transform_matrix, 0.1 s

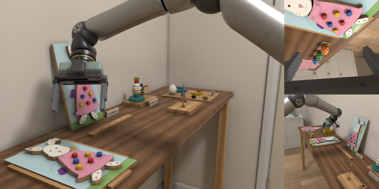R 618 178 952, -31 52 -79, -87 -50 1, 110. Camera 160 632 1129, 50 -84 -23, -86 -51 -1
matrix: 0.390 -0.865 -0.314 0.618 -0.689 -0.501 0.524 0.178 -0.611 0.012 -0.792 0.952; gripper: 0.110

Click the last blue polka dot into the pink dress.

matrix: 0.400 -0.865 -0.303 0.620 -0.702 -0.501 0.506 0.176 -0.590 0.010 -0.808 0.952
